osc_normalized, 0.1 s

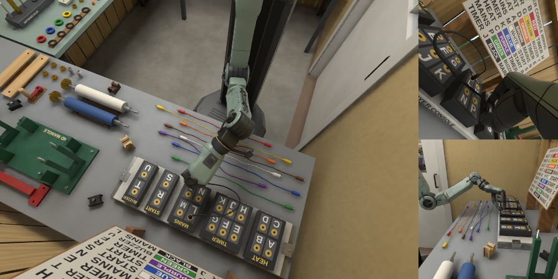R 659 120 102, 31 -41 -86, 95 6 31, 0, tips 20 42 148, 22 69 150, 8 54 77, -14 51 68. Base. Camera 789 249 852, -36 -19 -91, -50 86 2

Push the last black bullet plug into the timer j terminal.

[0.008, 0.073, 0.009, 0.104, 0.046, 0.031, 1.00, 0.000, 0.000, 0.000, 0.000, 0.000, 0.000, 0.000, 0.000, 0.000, 0.000, 0.000, 0.000, 0.000, 0.000, 0.000]
